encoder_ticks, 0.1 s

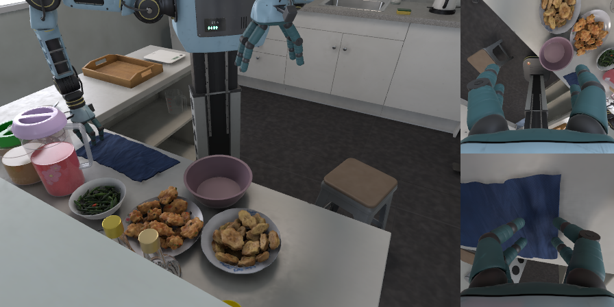R joints -10 107 -92 105 -116 -23 -20, 49 -516 29, 15 14 -98, -69 -69 -20, 42, tips 19 -26 131, 19 32 132, -19 32 132, -19 -26 131. L joints 115 7 -95 67 -66 98 -30, 494 -6 435, 0 0 -100, 0 -100 0, 112, tips 19 66 131, 19 -66 131, -19 -66 131, -19 66 131. Torso joints 801. Camera 1120 -270 678, -77 21 -60, 27 96 -1
1929,3266,1004,3243,724,1786,1826,42,19,-26,131,19,32,132,-19,32,132,-19,-26,131,3356,2130,964,2808,1292,3162,1708,112,19,66,131,19,-66,131,-19,-66,131,-19,66,131,801

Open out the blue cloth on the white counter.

1978,3346,1007,3357,792,1882,1757,44,19,-28,131,19,31,131,-19,31,131,-19,-28,131,3355,2134,964,2810,1292,3162,1707,112,19,66,131,19,-66,131,-19,-66,131,-19,66,131,802
